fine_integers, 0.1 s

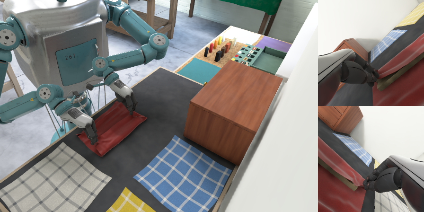R 502 -184 40, 40 5 -92, 91 12 40, 0, tips 13 44 125, 22 48 125, 5 48 126. L 477 18 39, 41 5 -91, -90 -12 -41, 0, tips 14 -50 124, 23 -53 126, 4 -43 123. Base. Camera 1003 -429 687, -48 57 -67, 73 68 6
50150,-18384,4040,18662,21329,4488,0,1307,4426,12475,2206,4814,12499,509,4773,12594,47684,1776,3944,-21015,18460,-3944,0,1421,-4951,12366,2339,-5323,12646,356,-4252,12320,0,0,0

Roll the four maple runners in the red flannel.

50125,-18397,4054,18663,21329,4493,0,1831,7232,11191,1868,2958,11575,496,3723,11992,47682,1776,3942,-21018,18457,-3945,0,1836,-7380,11190,1891,-3331,11686,550,-3788,12027,-2,2,0
